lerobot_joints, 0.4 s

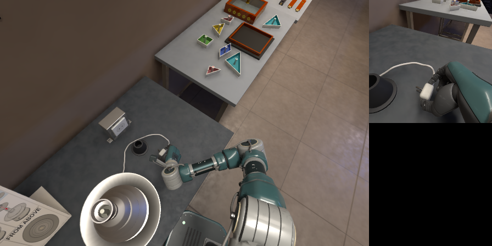R joints -12 51 -27 116 -10 -91 152, 380 -366 37, 52 -9 -85, -16 -99 0, 22, tips 15 21 124, 15 74 125, 6 43 74, -10 40 66, -21 39 59. Torso joints 717. Base. Camera 249 -122 898, 10 -46 -88, -93 -36 8
{"j1.pos": -12.1, "j2.pos": 50.6, "j3.pos": -27.0, "j4.pos": 116.3, "j5.pos": -10.0, "j6.pos": -91.1, "j7.pos": 152.3, "grip.pos": 23, "thumb_x.pos": 15.2, "thumb_y.pos": 21.5, "thumb_z.pos": 124.4, "index_x.pos": 15.2, "index_y.pos": 73.6, "index_z.pos": 125.4, "middle_x.pos": 6.4, "middle_y.pos": 43.3, "middle_z.pos": 73.6, "ring_x.pos": -9.8, "ring_y.pos": 40.2, "ring_z.pos": 65.8, "little_x.pos": -21.3, "little_y.pos": 38.9, "little_z.pos": 59.4, "t1.pos": 716.9, "forward.pos": 0.0, "left.pos": 0.0, "turn_left.pos": 0.0}

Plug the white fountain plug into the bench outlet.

{"j1.pos": -12.4, "j2.pos": 51.5, "j3.pos": -25.9, "j4.pos": 118.6, "j5.pos": -8.9, "j6.pos": -92.7, "j7.pos": 151.6, "grip.pos": 6, "thumb_x.pos": 16.3, "thumb_y.pos": 32.0, "thumb_z.pos": 122.3, "index_x.pos": 16.3, "index_y.pos": 61.3, "index_z.pos": 123.3, "middle_x.pos": 6.5, "middle_y.pos": 43.3, "middle_z.pos": 69.3, "ring_x.pos": -9.7, "ring_y.pos": 40.1, "ring_z.pos": 60.5, "little_x.pos": -20.3, "little_y.pos": 39.9, "little_z.pos": 55.2, "t1.pos": 716.9, "forward.pos": 0.0, "left.pos": 0.0, "turn_left.pos": 0.0}
